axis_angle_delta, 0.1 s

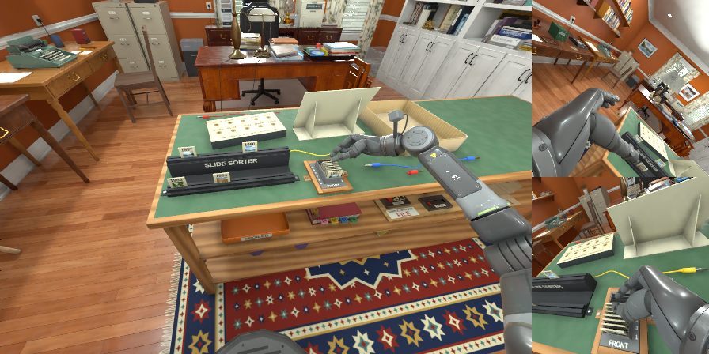R 582 -338 84, 5 79 -61, 99 -13 -9, 3, tips 15 32 125, 16 55 127, 7 45 63, -10 43 56, -22 42 51. L 325 369 336, 71 -67 -20, -69 -73 0, 96, tips 15 12 123, 21 -106 124, 4 -106 125, -13 -107 122, -28 -104 102. Base. Head -10 37. Camera 127 -16 481, 69 -14 -71, -18 -98 2

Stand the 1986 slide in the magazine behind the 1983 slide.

right position: 0.0 3.1 0.8; rotation: -0.98 0.10 0.18 0.5; gripper: 0.9; thumb: 0.0 -0.2 0.0; index: -0.1 0.7 -0.1; middle: 0.0 -0.1 0.5; ring: 0.0 -0.1 0.4; little: 0.0 -0.1 0.4
left position: 0.0 0.0 0.0; rotation: -0.93 -0.22 0.30 0.1
base: 0.0 0.0 0.0
